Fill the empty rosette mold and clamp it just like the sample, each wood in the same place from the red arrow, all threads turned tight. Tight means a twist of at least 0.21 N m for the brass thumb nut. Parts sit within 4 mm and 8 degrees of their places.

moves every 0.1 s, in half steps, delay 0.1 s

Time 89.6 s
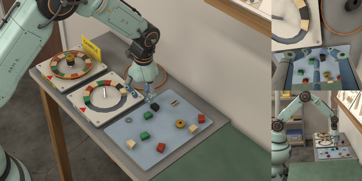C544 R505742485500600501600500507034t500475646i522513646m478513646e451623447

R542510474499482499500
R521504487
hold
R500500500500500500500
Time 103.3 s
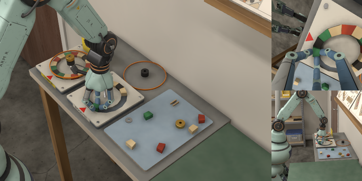C544 R465748479491599490579513560016t500480646i515508646m491506644e437615448

R497500494516500493500t500499500i501501500m499501500
R499500496508500494500t500497499i503502500m497502500
R499500499503500497500t500496499i504502499m496502500
Ri503501500
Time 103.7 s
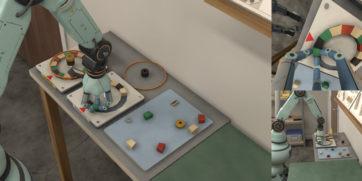C544 R464748478496600500580503560019t500479646i516510646m490506644e435612445

R500500500t500500501i503501500m494503501
Rt500500501i502501501m494503502
R500492500m494503502
R500484500t500498500i503501500m494503502
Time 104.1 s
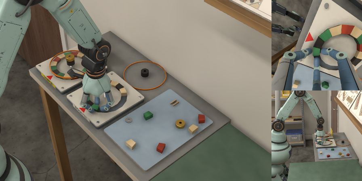C544 R464748479497600501580502560027t500477647i519511646m484509644e435612445

R503476497i502501500
R510472487500504500500
R531474460500512500500
R553482429499522499500
